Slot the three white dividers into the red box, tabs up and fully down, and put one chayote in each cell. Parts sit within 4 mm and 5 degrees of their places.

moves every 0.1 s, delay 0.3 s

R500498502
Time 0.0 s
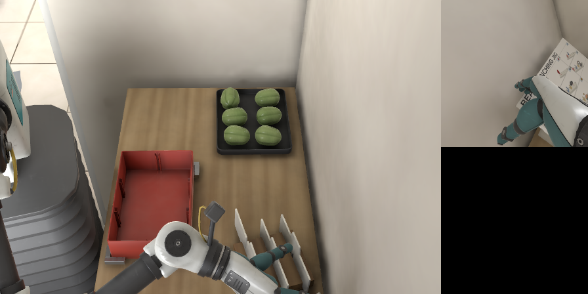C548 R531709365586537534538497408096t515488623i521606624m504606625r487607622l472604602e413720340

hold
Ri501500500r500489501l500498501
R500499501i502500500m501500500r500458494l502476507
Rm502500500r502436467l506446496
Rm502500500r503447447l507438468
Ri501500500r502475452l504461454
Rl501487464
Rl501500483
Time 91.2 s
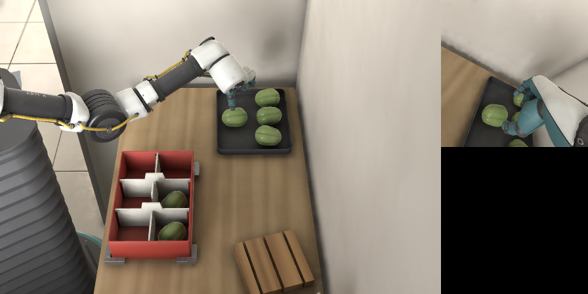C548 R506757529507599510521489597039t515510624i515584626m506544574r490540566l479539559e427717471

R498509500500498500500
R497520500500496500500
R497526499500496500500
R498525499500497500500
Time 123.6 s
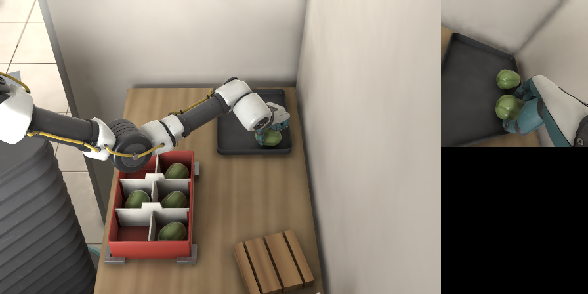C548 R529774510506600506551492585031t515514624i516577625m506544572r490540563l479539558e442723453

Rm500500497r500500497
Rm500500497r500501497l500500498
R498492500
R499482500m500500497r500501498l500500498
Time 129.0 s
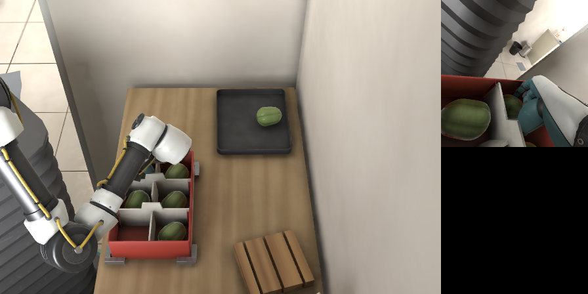C548 R443774474495600507421491561030t516516624i515577625m506545563r490542556l478542551e418735397

Rt500499500i500500501
R500498501t500498500i500502500
Rt500498500i500502500
hold
Ri500501500
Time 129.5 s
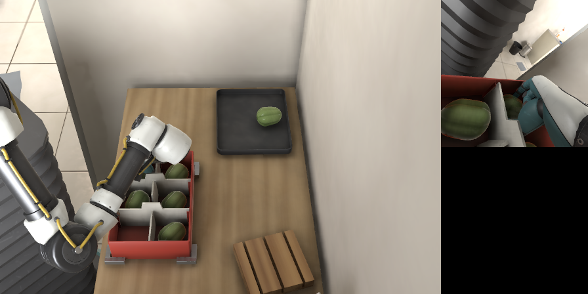C548 R443774474495600507421492561033t515514624i515578626m506545563r490542556l478542551e418735397

hold
hold
R499494501
R499484501
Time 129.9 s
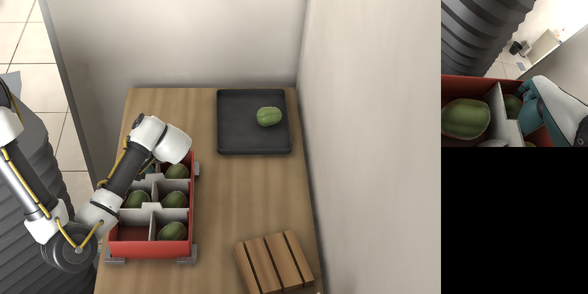C548 R443774474495600507421492561034t515513624i515580625m506545563r490542556l478542551e418735397

R499471501
R500460500m500499503r500499502l500499502
R505456499500501500500t500498500i500503500m500499507r500499504
R514457498500504500500m500498508l501498505
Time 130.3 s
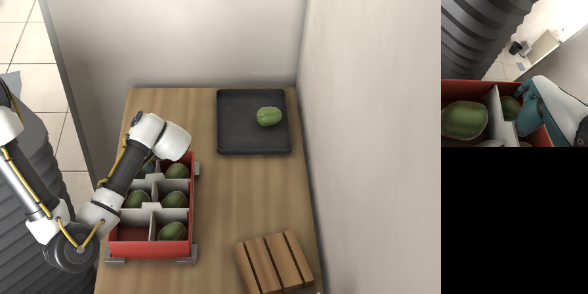C548 R443768474495600507421492561034t515513624i515580625m506545563r490542556l478542551e422732394

R528465495500509500500t500496500i500504500m500499507r500499506l501499503
R542478491500513499500m500500505r500499505
R550490488501516499500t500498500r500499505l501498503
R553497486501517499500r500500502
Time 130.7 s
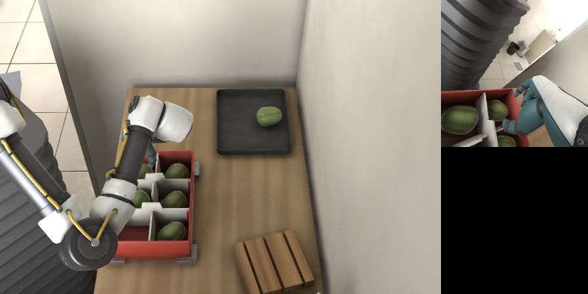C548 R452751471496600507427492568038t515510624i515583625m506543572r490541562l478540556e436713385

R552501485501517498500r500500502
R549505485501516498500l500500501
R543507486501514498500
R537508488501513499500l500501501
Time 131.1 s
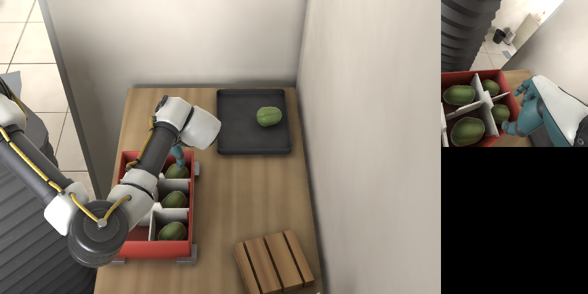C548 R473750465500600509445492583040t515509624i515584625m506543574r490540565l479538558e443695379

R528508490500510499500
R519506493500507499500
R512503496500504499500
R504500499500502499500
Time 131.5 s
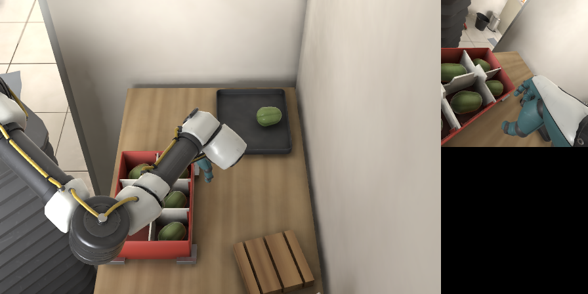C548 R487753460502599510458492590040t515509624i515584625m506543574r490540566l479539559e443695379

hold
hold
hold
B500500501
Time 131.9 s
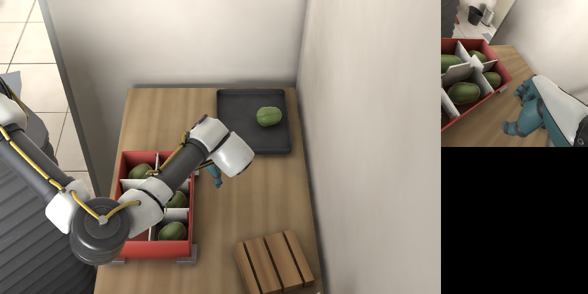C548 R490754459503599510461492592040t515509624i515584625m506543574r490540566l479539559e443695380

B503502509
B508506525
R500499503 B514510542
B519514555
B521516563
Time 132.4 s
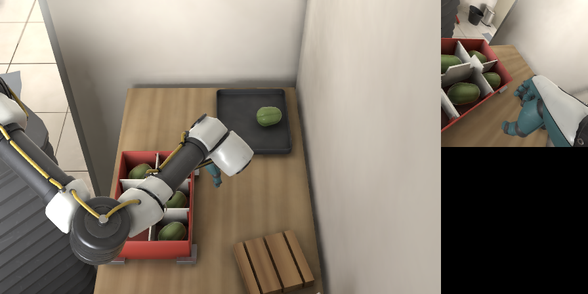C548 R490754462504599510460492591040t515509624i515584625m506543574r490540566l479539559e446695384

B522517566
B521516564
B518513556
B514510543
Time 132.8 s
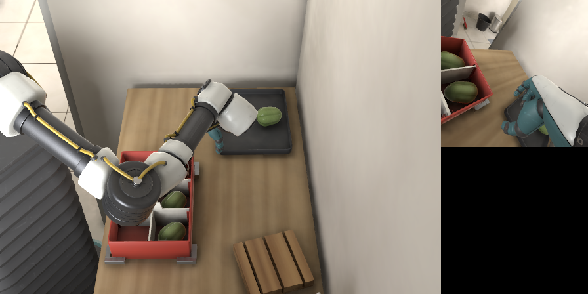C548 R488755502501599510443492582040t515509624i515584625m506543574r490540566l479539559e459696414

B508506526
hold
hold
hold
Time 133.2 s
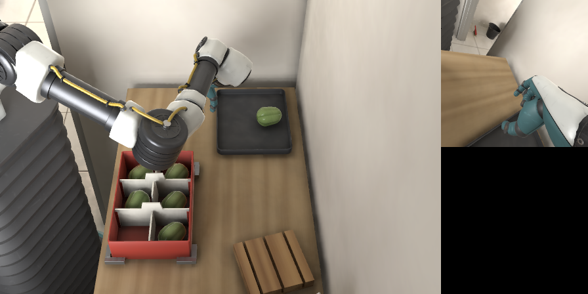C548 R483755527500599510433493574040t515509624i515584625m506543574r490540566l479539559e466695436

hold
hold
R512499503500504500500
R527500503500509499500
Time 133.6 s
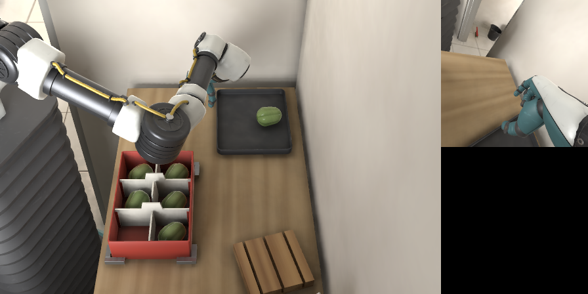C548 R483754526500599510432492573040t515509624i515584625m506543574r490540566l479539559e466696436

R540501503501513499500
R547501504501515499500
R551501504501516499500
R551501505501516499500
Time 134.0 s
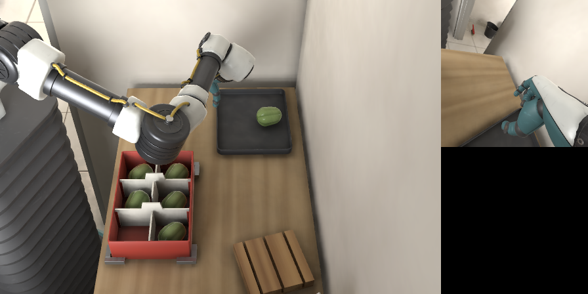C548 R493755528502599511441492580040t515509624i515584625m506543574r490540566l479539559e466699439

R549501505501516498500
R545501505501515498500
R539500503500513498500
R533500503500510499500
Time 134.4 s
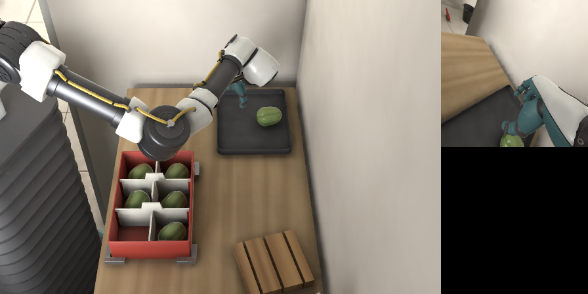C548 R512756529504599512458491590040t515509624i515584625m506543574r490540566l479539559e465706449

R524499502500508499500
R516499501501506499500
R507498500
R502498499500501499500
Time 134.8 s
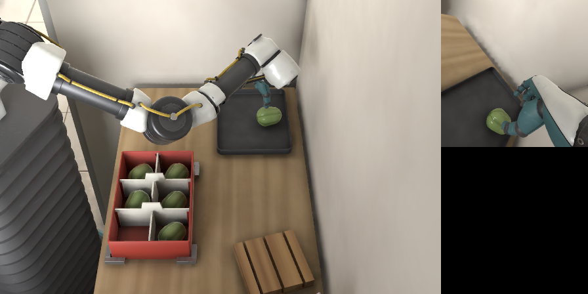C548 R527757531507599512473491596040t515509624i515584625m506543574r490540566l479539559e466708462

hold
hold
hold
hold
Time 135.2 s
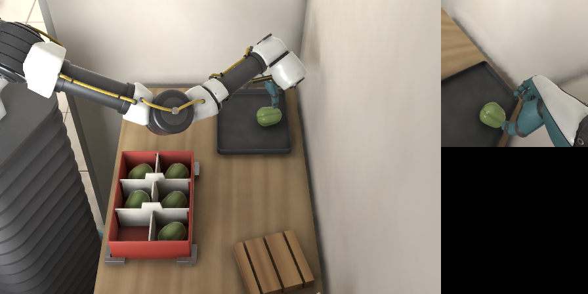C548 R531757531508599512477491597040t515509624i515584625m506543574r490540566l479539559e466707463

hold
R497497499
R497497498
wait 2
R498498500
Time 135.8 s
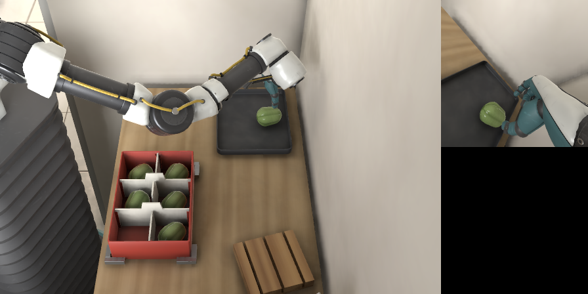C548 R531757530508599512477491597040t515509624i515584625m506543574r490540566l479539559e466707462

hold
R497504499
R497514498500501499500
R497522497
R497526497500501500500
R497525498500501500500
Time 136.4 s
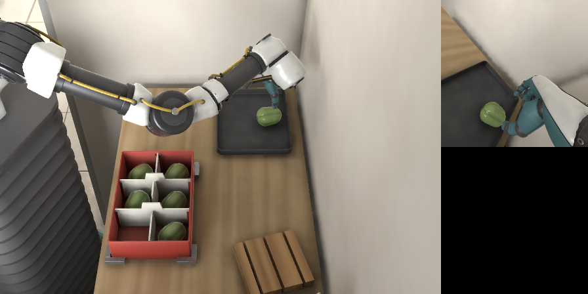C548 R530760530509599511477491597040t515509624i515584625m506543574r490540566l479539559e465708462

R498521500
R499515500
R498511500
R498507499
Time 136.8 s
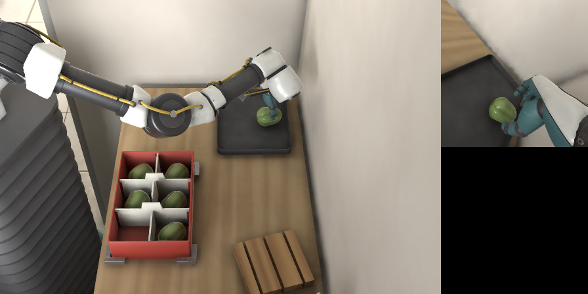C548 R530769529509599511478491597040t515509624i515584625m506543574r490540566l479539559e464711465

hold
hold
hold
Rt500512500i500488500
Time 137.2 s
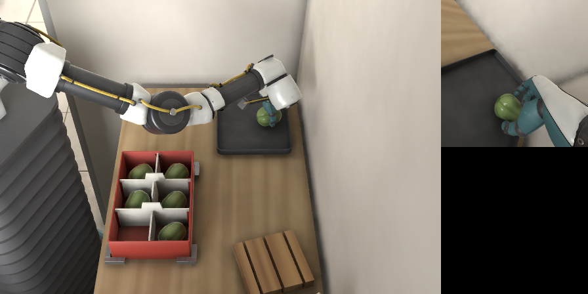C548 R530774529509599511478491597040t515509624i515584625m506543574r490540566l479539559e463712468

hold
Rt500512500i500488500
Rt500501500i501497499
Rt500505500i501492499m500500499r500500499l500500499
Rt501510499i502488498m500500497r500500497l500500497
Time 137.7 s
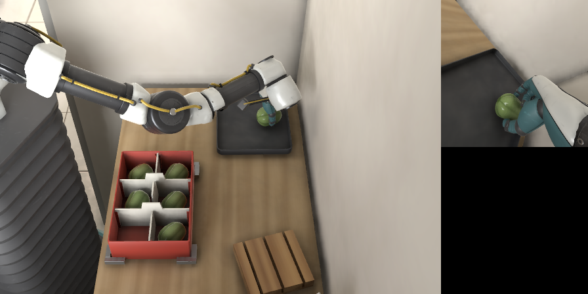C548 R530774529509599511478491597030t515515624i515578626m506543574r490540566l479539559e463712468

Rt501513498i501487498l501500497
Rt501515498i501487498m500500497r500500497
Ri501486498m500500497r500500497l501501498
Rm500500497l501501498
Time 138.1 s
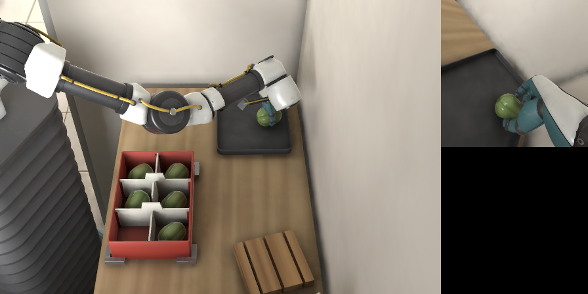C548 R530774529509599511478491597030t515515625i515576625m506543572r490540564l479539557e463712468

Rm500500497r500500497l500500498
R498496500m500500497r500500497l500500498
R498487499
R498476499m500500497r500501497l500501498
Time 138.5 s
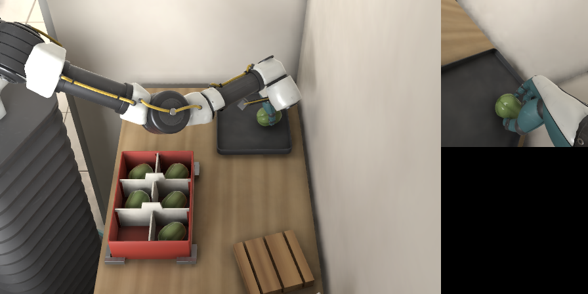C548 R530774529509599511478491597028t515516625i515575626m507543568r490540561l479540555e463712468

R498465499
R496458499500499500500
R487455498500495500500m500501498r499501499l500501499
R475458497500490500500
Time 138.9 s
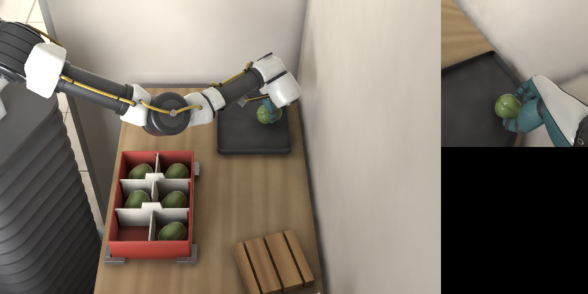C548 R530769530509599511478491597029t515516625i515575626m507543565r490540558l479540552e464711463

R465469496500485500500
R459481496500482500500m500501500r500501499
R456489496500481501500
R456491496500480501500
